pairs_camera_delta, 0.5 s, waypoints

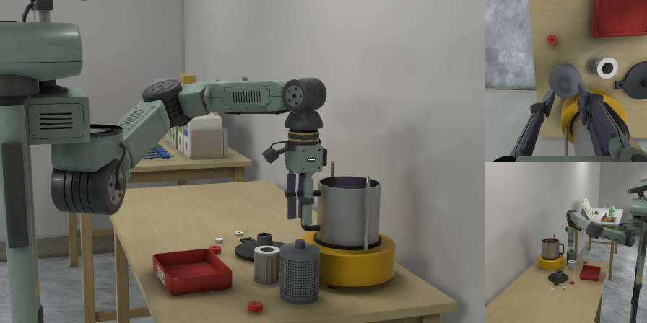R 123 107 1451, 0 98 18, -30 -18 94, 40. Base. Camera 557, 0 -98 -19

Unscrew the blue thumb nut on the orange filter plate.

position x=+56 y=-89 z=+47 rotation rx=+0.0 ry=+0.0 rz=+0.1 grip=+4 | base forward=+0 left=+0 turn_left=+0.0
